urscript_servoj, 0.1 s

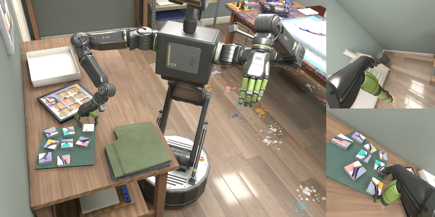R joints 87 64 -111 117 -133 92 -52, 422 -372 849, 0 1 -100, 38 -93 0, 57, tips 15 11 124, 24 83 126, 6 83 125, -10 40 66, -22 39 59. L joints 129 50 -84 82 90 -98 32, 498 298 1295, 0 0 -100, -100 0 0, 96, tips 15 12 123, 21 -106 124, 4 -106 125, -13 -107 122, -28 -104 102. Torso joints 407. Base. Camera 1339 241 1871, -74 -19 -65, -30 95 6
servoj([1.5239, 1.1188, -1.9368, 2.0428, -2.3132, 1.5980, -0.8989]) # right
rq_move(103) # right
set_thumb([0.015, 0.011, 0.124]) # right
set_index([0.024, 0.083, 0.126]) # right
set_middle([0.006, 0.083, 0.125]) # right
set_ring([-0.010, 0.040, 0.066]) # right
set_little([-0.022, 0.039, 0.059]) # right
servoj([2.2526, 0.8709, -1.4666, 1.4225, 1.5749, -1.7047, 0.5542]) # left
rq_move(0) # left
set_thumb([0.015, 0.012, 0.123]) # left
set_index([0.021, -0.106, 0.124]) # left
set_middle([0.004, -0.106, 0.125]) # left
set_ring([-0.013, -0.107, 0.122]) # left
set_little([-0.028, -0.104, 0.102]) # left
set_torso([0.407])
set_base([0.000, 0.000, 0.0000])

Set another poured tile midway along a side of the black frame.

servoj([1.5261, 1.1260, -1.9366, 2.0450, -2.3140, 1.5963, -0.9046]) # right
rq_move(102) # right
set_middle([0.006, 0.082, 0.125]) # right
set_little([-0.021, 0.039, 0.059]) # right
set_base([0.000, 0.000, -0.0002])
